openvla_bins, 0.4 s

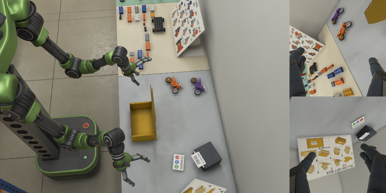R -27 361 1383, 65 53 54, 50 -84 22, 114, tips 0 -66 146, 12 65 147, -12 65 147. L -7 -150 1736, 70 6 71, -39 87 32, 126, tips 0 87 138, 12 -86 140, -12 -86 139. Base. Camera 2419, -3 -49 -87

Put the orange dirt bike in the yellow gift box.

128 128 128 128 128 128 231 128 128 128 128 128 128 128 128 128 133 113 155 73 72 74 255 128 128 128 128 128 128 128 128 128 128 128 128
